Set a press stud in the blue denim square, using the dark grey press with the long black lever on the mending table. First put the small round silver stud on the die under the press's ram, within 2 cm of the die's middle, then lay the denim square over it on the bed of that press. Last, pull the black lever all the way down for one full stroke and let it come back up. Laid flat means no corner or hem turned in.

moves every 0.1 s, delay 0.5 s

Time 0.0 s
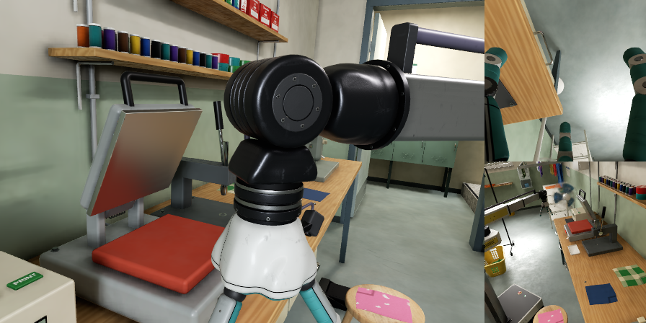C512 R505559318500600500535500406142t500418647i571541647m429541647e529497328

hold
R502500509500502500500t500504500i497498500m503498500
R505500523500506500500t500507500i494497500m506497500
R509500539500510500500t500510500i491495500m509495500
R512500548500512500500t500510500i491495500m509495500
R513500553500514500500t500509500i491495500m509495500
R513500554500514500500t500507500i491495500m509495500
R513500554500514500500t500505500i491495500m509495500
R513500554500514500500t500505500i491495500m509495500
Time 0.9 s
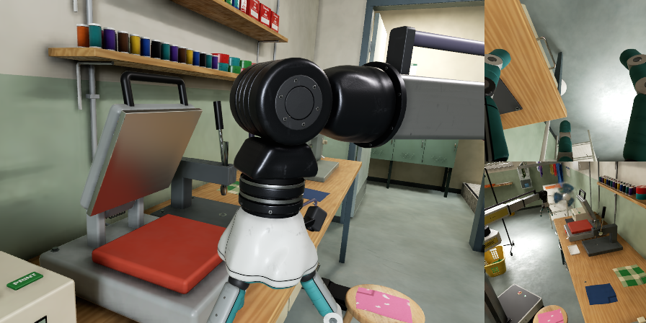C512 R508559326500600500528500404134t500425647i565537647m435538647e531497336

R512500554501514500500t500506500i491494500m509494500
R512500554501514500500t500507500i491494500m509494500
R512500553500514500500t500508500i491494500m510494500
R513500553500514500500t500508500i490495500m510495500
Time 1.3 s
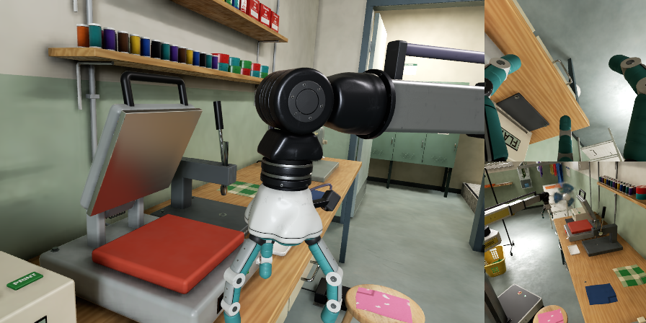C512 R514559348500600499509499400110t500435647i554531647m446531647e539497356

R513500554500513500500t500508500i490494500m510494500
R513500554501513500500t500508500i489494500m510494500
R513500554501514500500t500508500i489494500m510494500
R513500553501514499500t500509500i489494500m511494500
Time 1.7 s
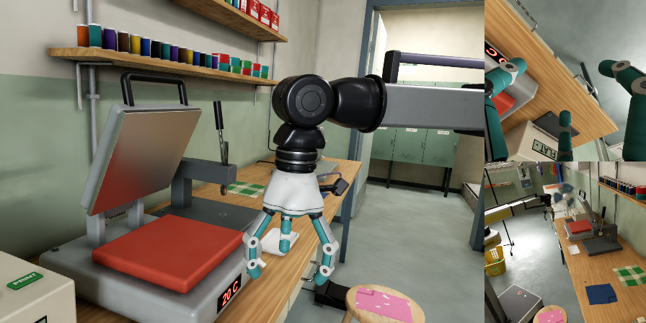C512 R520559371500600499488499401089t500443647i543525647m457525647e545497375

R512500553500514499500t500510500i490494500m511494500
R512500553500514500500t500511500i495497500m505497500
R513500554500514500500t500512499i495497499m505497499
R513500554501514500500t500512499m503498499
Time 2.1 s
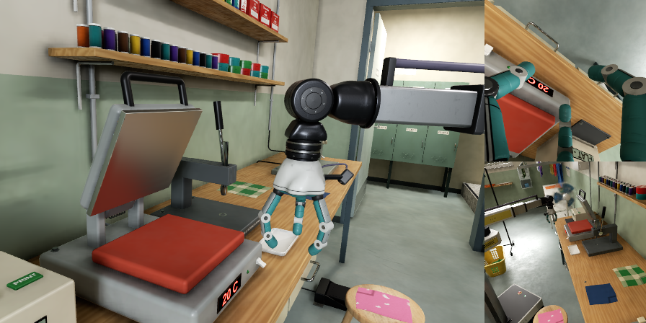C512 R526559393499600500469500405064t500453647i531518647m468518647e552497394

R512500554501514500500t500511500
R512500553501513500500t500507498i489494496m511494496
R513500553500513500500t500499500i499499500m501500500
R513500554500514500500t500501500
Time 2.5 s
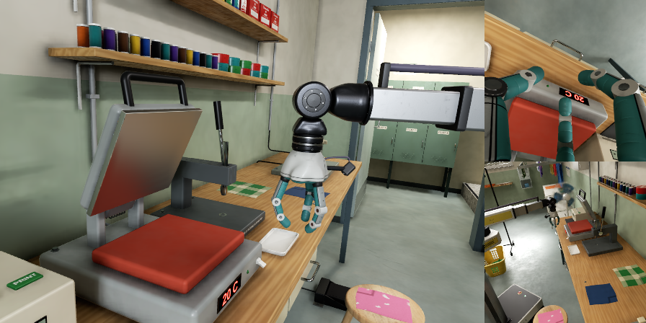C512 R533559415500600499450499413042t500466647i523513647m477513647e558497413

R512500554501514500500t500506498i496497498m505497498
R512500553501514500500t500516494i483490491m517490491
R512500553500514500500t500500501i502502501m498501501
R513500554500514500500
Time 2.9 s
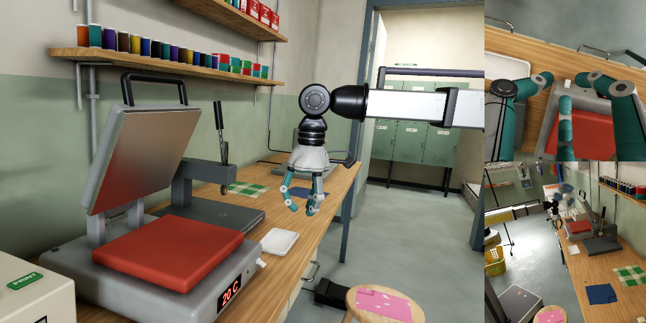C512 R539559437500600499434499425025t500476646i516509645m484509645e564497432

R513500554501514500500t500492504
R513500553501514500500
R512500553500514499500
R512500554500514499500i501500500
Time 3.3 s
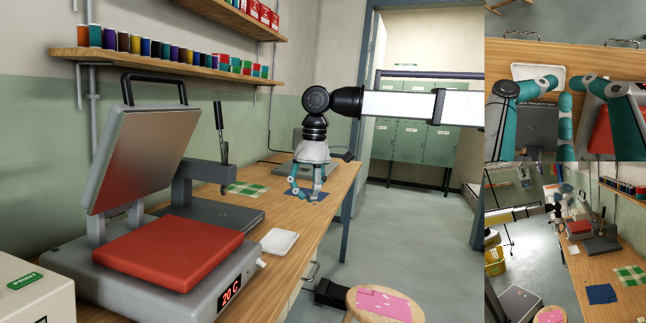C512 R545559460500600499420499440007t500485643i508505641m492505641e569497451

R512500554501514500500
R513500554501513500500
R513500553501513500500
R512500554500514500500
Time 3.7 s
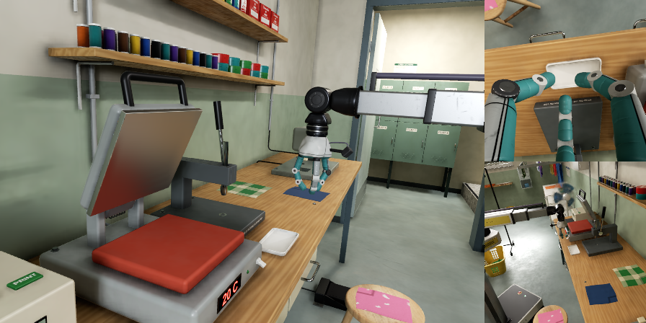C512 R551559482500600499410500457029t500477647i519512646m481511646e574497470

R512500553500514500500
R513500554500514500500
R513500554501514500500
R513500554501514500500
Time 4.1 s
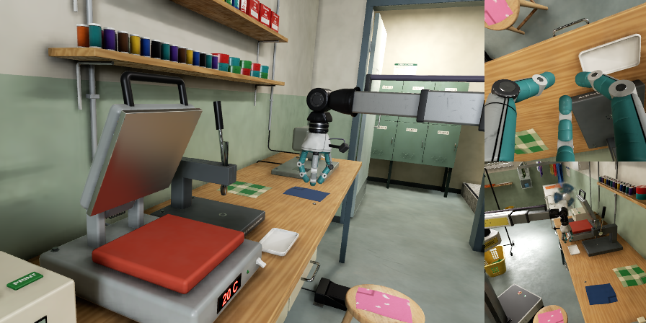C512 R558559504500600500403500476030t500477647i520511646m481511647e578497489

R512500553501514499500
R512500553500514499500
R512500553500514500500
R513500554500514500500
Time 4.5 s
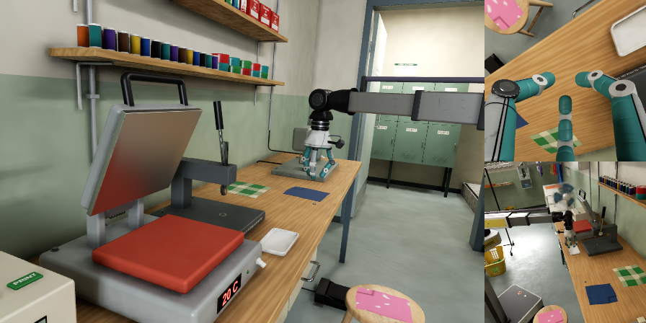C512 R564559527499600500400499496030t500477647i520511646m481511647e583497510

R513500554501514500500
R512500554501513500500
R511500548500512500500
R509500540500510500500
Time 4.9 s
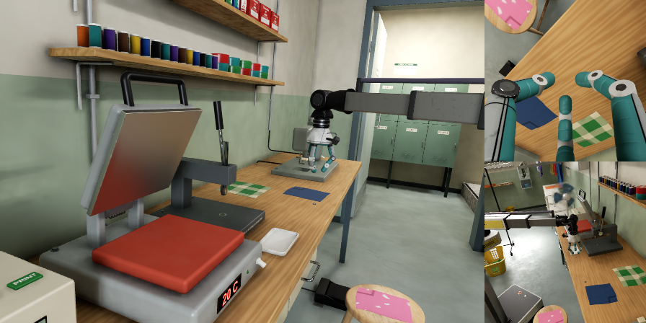C512 R570559549500600499401500516030t500477647i520511646m481511647e587497530

R506500525501507500500
R503500511
hold
R500500500500500500500
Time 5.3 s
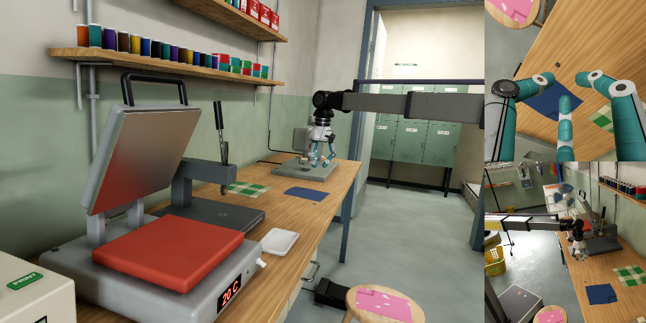C512 R576559571500600500406500535030t500477647i520511646m481511647e591497550

hold
R500502499
R500506499e500507500
R500513500e500513500
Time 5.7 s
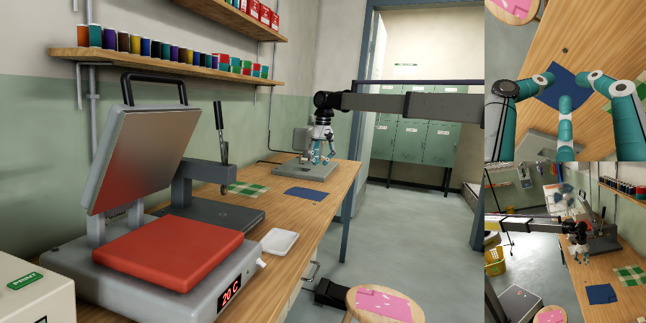C512 R578559577500600500409500541030t500477647i520511646m481511647e593497556

R500520500e499519500
R500526500e500523500
R500530500e500524500
R500530500e500523500
R500530500e500523500
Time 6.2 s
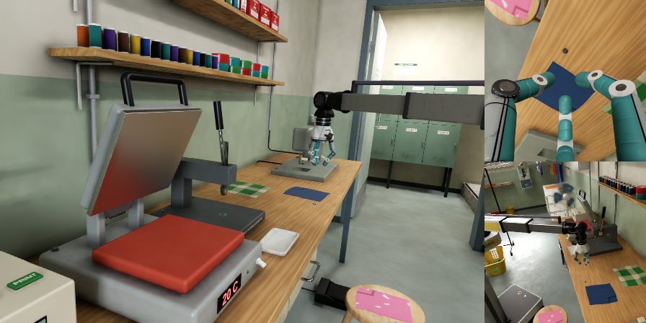C512 R578561577500600500409500541030t500477647i520511646m481511647e593500556

R500529500e500523500
R500530500e500523500
R500530500e500523500
R500529500e500523500
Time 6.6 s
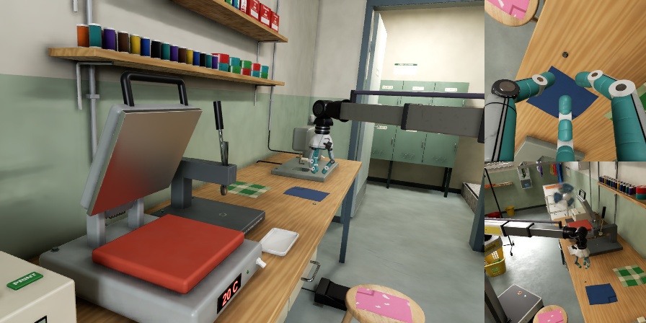C512 R578570577500600500409500541030t500477647i520511646m481511647e592510556

R500530500e500523500
R500529500e500523500
R500529500e500523500
R500527500e500523500
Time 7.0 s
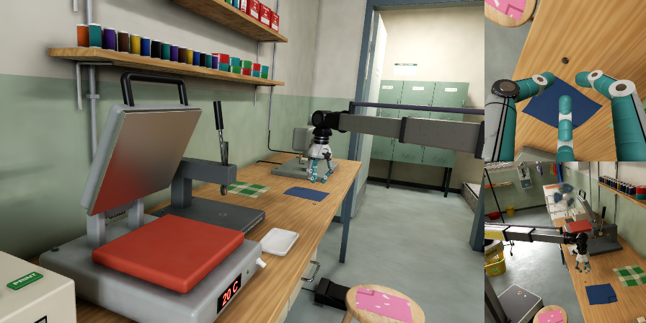C512 R578580577500600500409500541030t500477647i520511646m481511647e593520556

R500523500e500523500
R500515499e500515500
hold
hold
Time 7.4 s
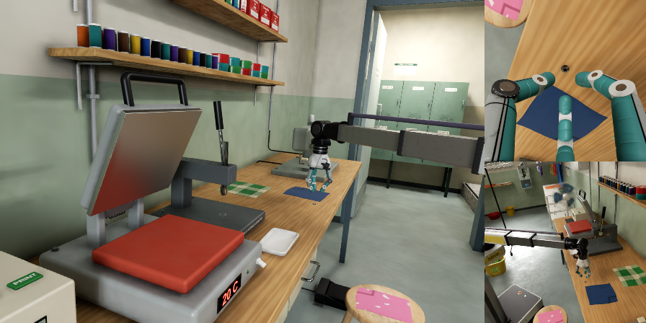C512 R578590577500600500409500541030t500477647i520511646m481511647e592530556

hold
hold
R500500501
R500500505
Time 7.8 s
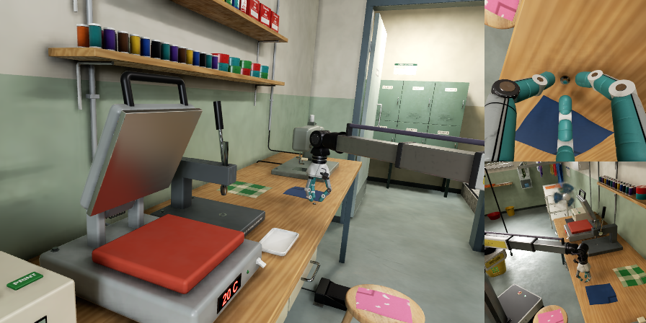C512 R578598577500600500409500541030t500477647i520511646m481511647e593536556

R499500508
R499500506
hold
hold
hold
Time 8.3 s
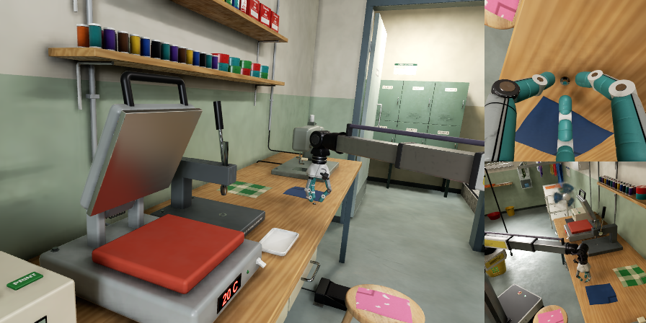C512 R578598577500600500409500541030t500477647i520511646m481511647e592536557

R500501500
hold
R500501500
R500501500
R500502500
R500503500
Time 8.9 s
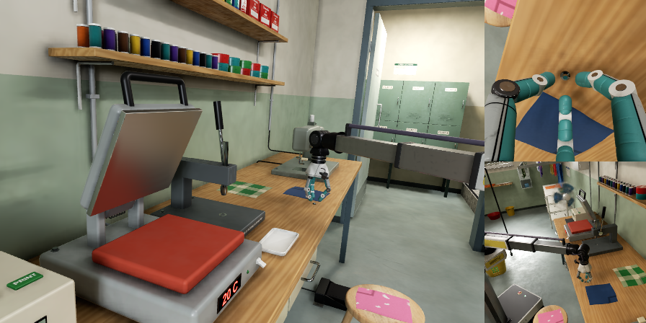C512 R578598579500600500409500541030t500477647i520511646m481511647e592536558

R500503500
R500504500
R500504500
R500504500
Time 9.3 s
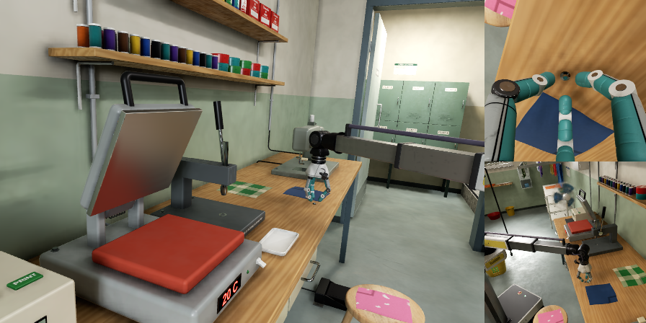C512 R578598579500600500409500541030t500477647i520511646m481511647e592537558

R500504500
R500505500
R500505500
R500505500
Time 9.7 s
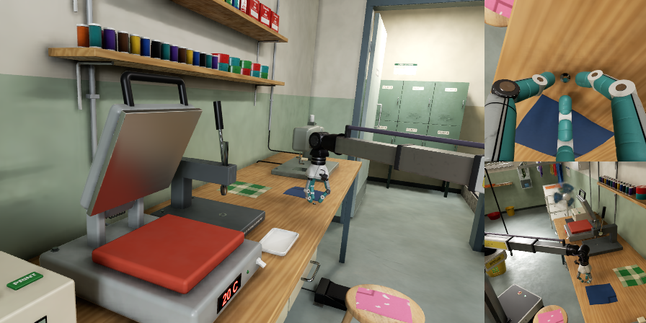C512 R578600579500600500409500541030t500477647i520511646m481511647e592539558

R499500500e500498500
Ri500499501
hold
R500500500i500500501
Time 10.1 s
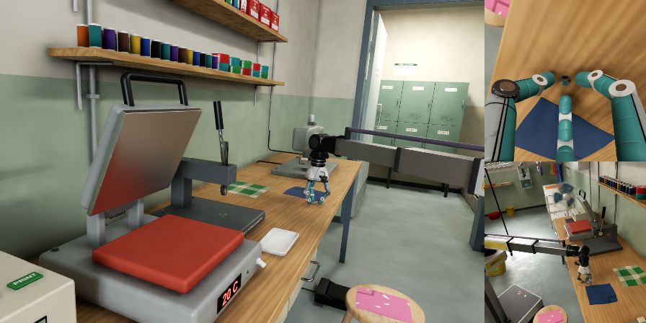C512 R578602579500600500409500541030t500477646i520512646m481512646e592540558

Rt500499501m499500501
Rt500503500i498499500m502498500
Rt500505500i496498500m504498500
Rm504497500
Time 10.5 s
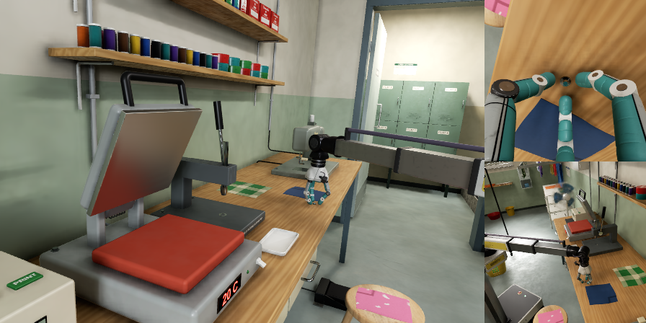C512 R578602579500600500409500541030t500477646i520511646m480511646e592540558

Rt500505500i496498500m504498500
Rt500505500i496498500m504498500
Rt500505500i496498500m504498500
Rt500505500i496497500m504498500
Rt500505500i496497500m504497500
Rt500501500i500499500m504497500
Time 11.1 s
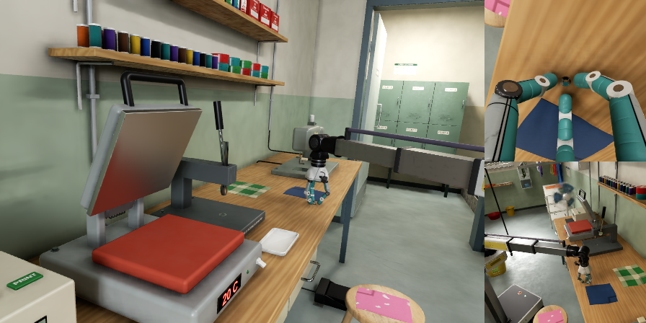C512 R578601579500600500409500541022t500481647i517510646m483510646e592540558

Rt500499500i501500500m504497500
Rm505498500
Rm505498500
Rt500504498i496498498m503499498
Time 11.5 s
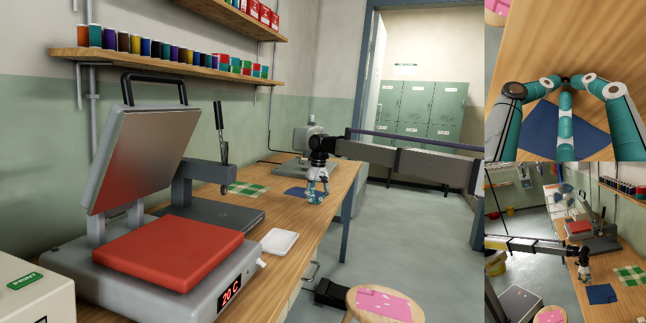C512 R578601579500600500409500541013t500486647i513508647m487507647e592540558

Rt500507497i492495496m505497496
hold
hold
R497499496504500506500m504499498
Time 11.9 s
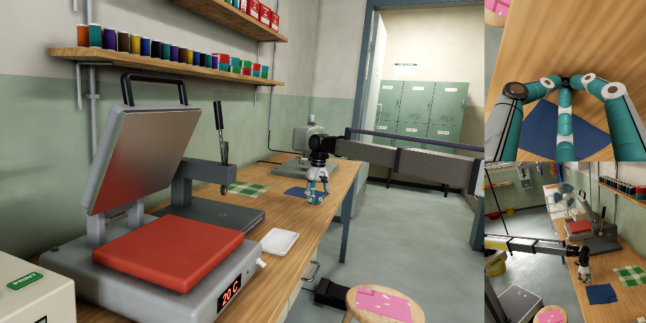C512 R578601579500600500409500541010t500486647i514508647m492504647e592540558

R494498490509499512500
R489495481513499518500
R484490474514499521500i496498498m504498498
R479486465511499520500
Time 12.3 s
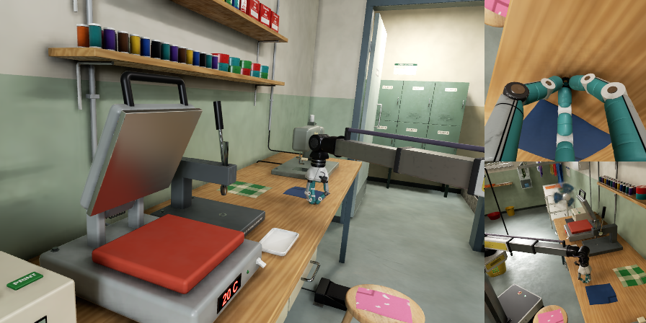C512 R578601579500600500409500541006t500488646i512507646m493503644e592540558

R474485459508499518500
R471486455505500516500
R472486455504500515500
R473485456504499515500
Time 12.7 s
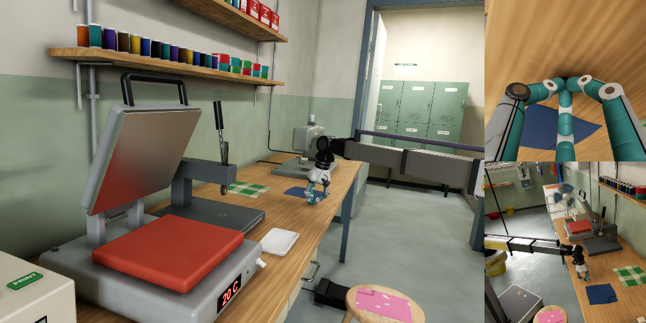C512 R573599573478596516411473537001t500491645i509504644m494504645e600540542

R473484456504499514500
R472483456504499514500
R470483457503499513500
R468486459503499511500
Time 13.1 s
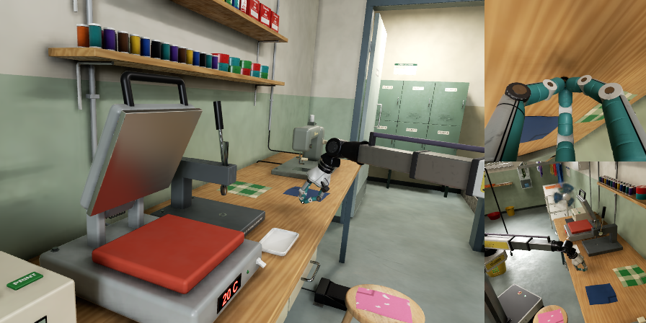C512 R560593556457587525420450533001t500491645i509505644m494504645e602540521

R466489460502499508500
R463492461501500506500
R461493463500500504500
R460495463500499503500
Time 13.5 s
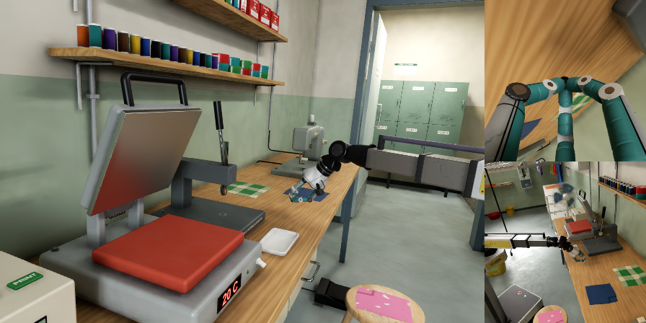C512 R547586539441575530431434529001t500491645i509505644m494504645e601540502

R460495463500499503500
R461496463500499503500
R462496464500500503500
R467496469500500503500
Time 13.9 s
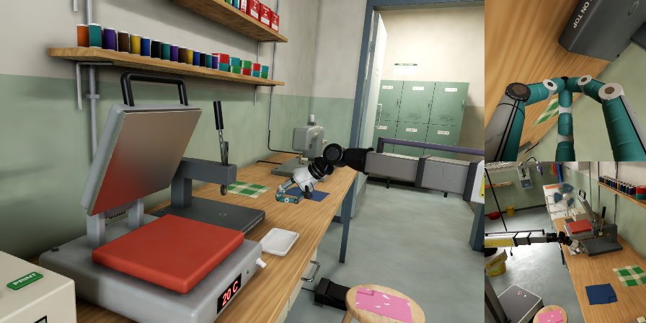C512 R531582523435569532437427527001t500491645i509505644m494504645e591540487

R474497476500499503500
R485498487
hold
hold
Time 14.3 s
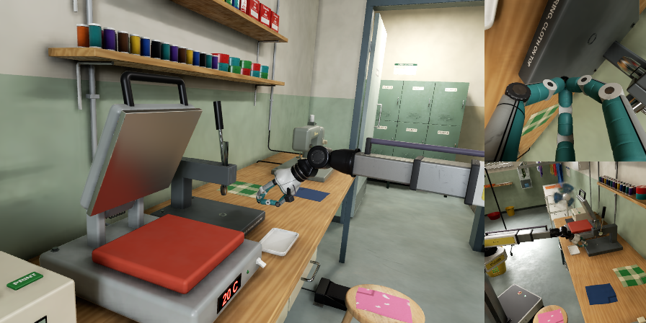C512 R514580508432566531439425526001t500491645i509505644m494504645e577540476

hold
hold
hold
R500502500
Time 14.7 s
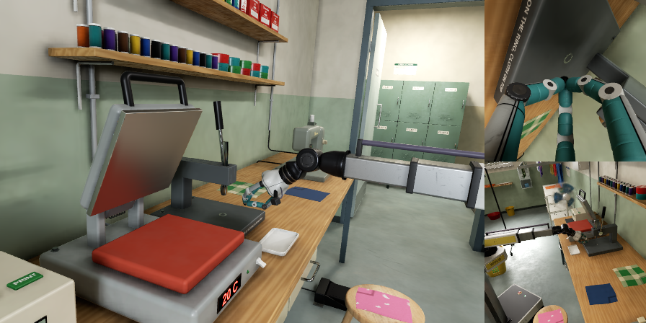C512 R506580502430564531441423526001t500491645i509505644m494504645e571540471

R500509500e499508499
R500517500e500516499
R500522500e500521499
R500520500e500520499
R500513500e500513499
hold
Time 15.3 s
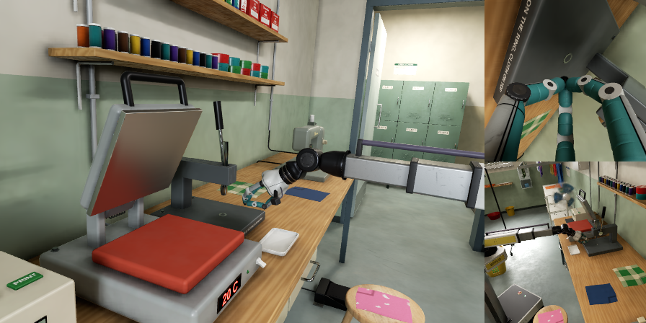C512 R506580502430564531441423526001t500491645i509505644m494504645e572541471

hold
hold
hold
R490501504
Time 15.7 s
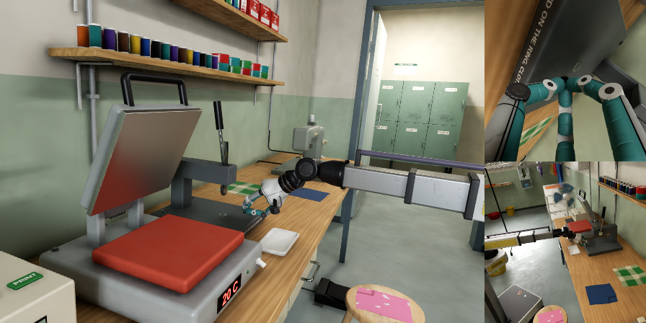C512 R506588502430564531441423526001t500491645i509505644m494504645e572549471

R479502509499500499500
R471503512
R472502512500500499500
R477502509500500498500
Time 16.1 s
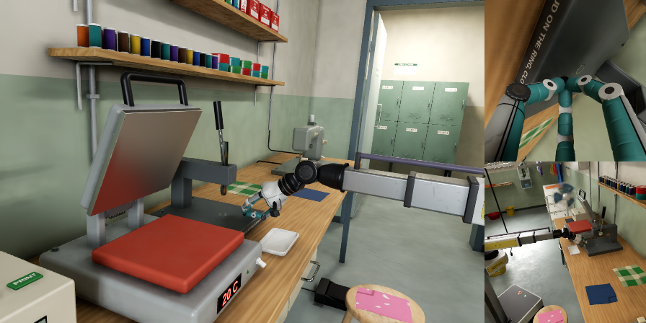C512 R506589502430564531441423526001t500491645i509505644m494504645e571549471

R482503507499500498500
R486503506499501498500
R488503505499501498500
R492502503
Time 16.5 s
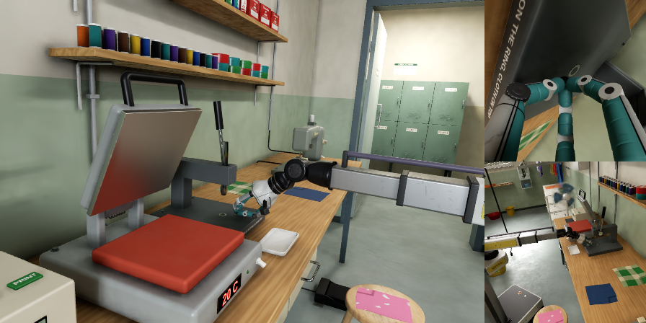C512 R496589507431565530440424526001t500491645i509505644m494504645e561549476

R497501501
Rt500499500i499500500m501499499
Rt500497501i502502501m496502501
Rt500494502i505503502m493504502
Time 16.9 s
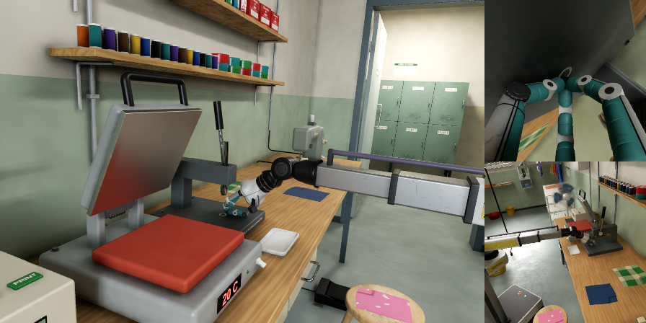C512 R490591510433568530438427528001t500491645i509505644m494504645e553549479

Rm493504502
hold
hold
Rt500497501
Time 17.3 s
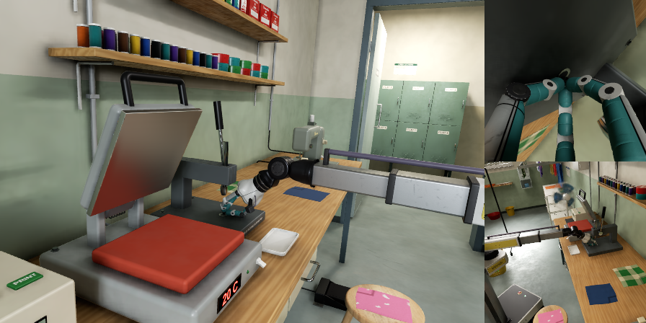C512 R489591510433568530438427528003t500489645i509505645m494504644e553549479

hold
R500499500t500496501
hold
R500499500
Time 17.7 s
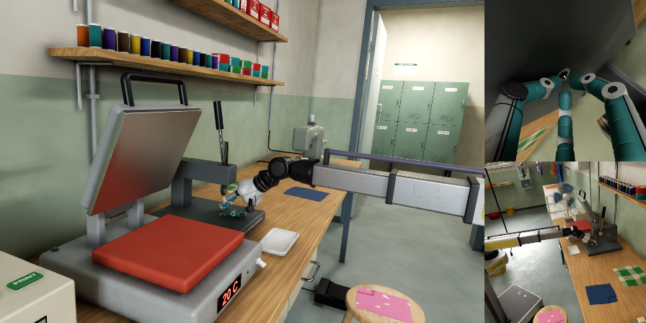C512 R489591510433568530438427528014t500486646i513507646m487508647e553549479

R500499500500500500500
Rt500496501
Rt500496502
R502499499500500501500t500494502i502501501m498501500
R513493496502500504500t500490501i505503500m495503500
R526487495504500507500t500486501i508505500m492505500
R538483499505500509500t500488500
R544483507507500508500t500498499
R544489520508501504500t500503499m498501500
R541496530508503499500
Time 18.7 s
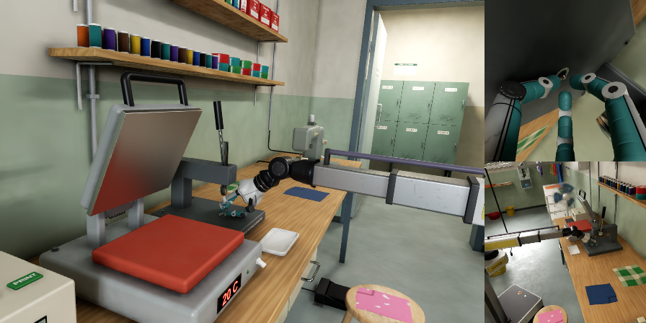C512 R490590510432567530439426528017t500483647i514508647m486508646e555549478

R537501537508503496500t500503500
R537502538508503494500
R537502538508503494500
R537501537508503494500
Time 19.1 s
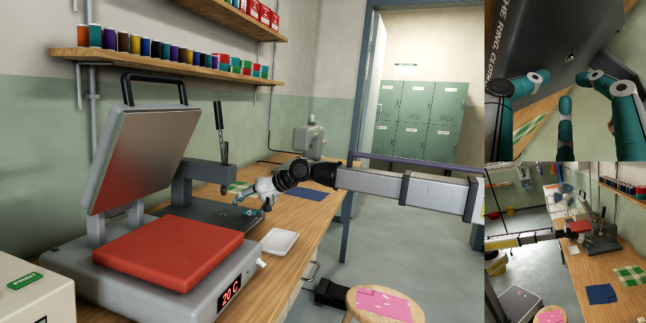C512 R506584510425556536447417520035t500472647i521512646m479512646e575549476

R537500538509504494500
R537500538509504494500
R536500538508503494500
R536501539507503493500
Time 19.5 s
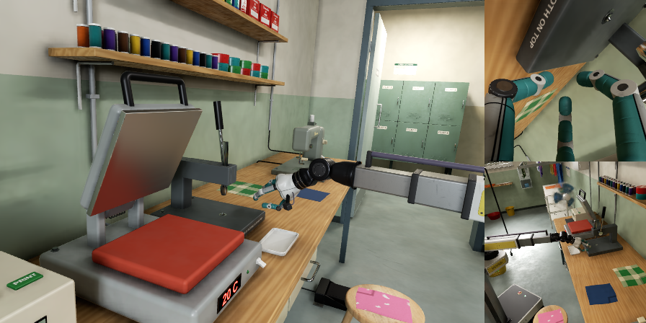C512 R522584525431556545443419513033t500475646i521512646m479512646e587549483

R534504541506504492500
R531506542505504490500
R528509543503504489500
R526510544502504488500
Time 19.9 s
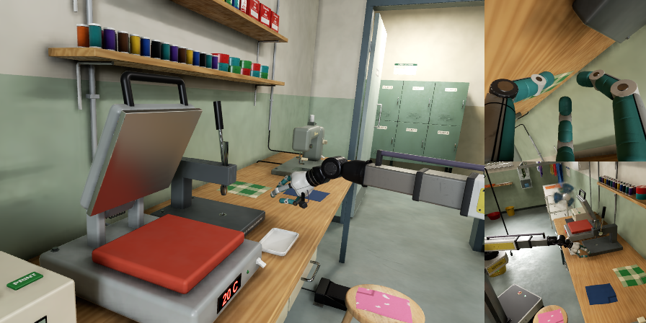C512 R539584540438557554436423507033t500476646i521512646m479512646e597549491

R526511545501504488500
R526510545501503488500
R526509546501503488500
R526508546501504487500
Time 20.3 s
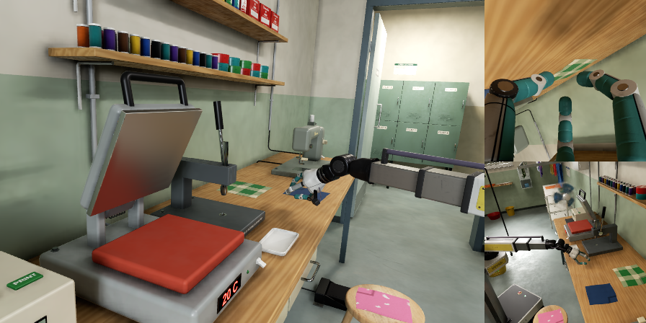C512 R554586557448560561427432505033t500476646i521512646m479512646e603549503

R525507545501504487500
R525506544501504488500
R522504538501504490500
R517503530501503492500
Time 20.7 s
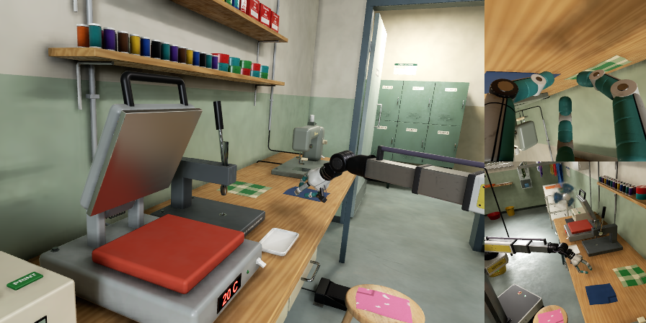C512 R566590575462567564417445508033t500476646i521512646m479512646e605549518

R509501516501501495500
hold
hold
hold
